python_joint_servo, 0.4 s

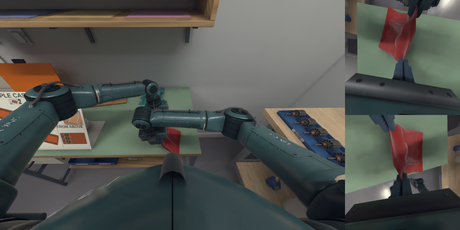R joints 64 -2 -88 87 56 -102 86, 383 59 83, 12 -19 -97, 0 -98 19, 3. L joints 79 21 -99 73 98 -71 -131, 501 60 84, -14 -19 -97, 0 98 -19, 2. Torso joints 471. Base. Head 0 48. Camera 108 0 577, 67 0 -74, 0 -100 0
right.servo_j([1.116, -0.028, -1.541, 1.513, 0.983, -1.772, 1.506])
right.gripper.move(0.003)
left.servo_j([1.384, 0.361, -1.730, 1.266, 1.703, -1.242, -2.292])
left.gripper.move(0.002)
torso.move(0.471)
base.move(0.000, 0.000, 0.000)
head.move(0.000, 0.837)

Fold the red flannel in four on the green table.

right.servo_j([1.084, -0.116, -1.571, 1.378, 0.948, -1.721, 1.485])
right.gripper.move(0.001)
left.servo_j([1.353, 0.406, -1.757, 1.258, 1.704, -1.199, -2.350])
left.gripper.move(0.005)
head.move(0.001, 0.837)
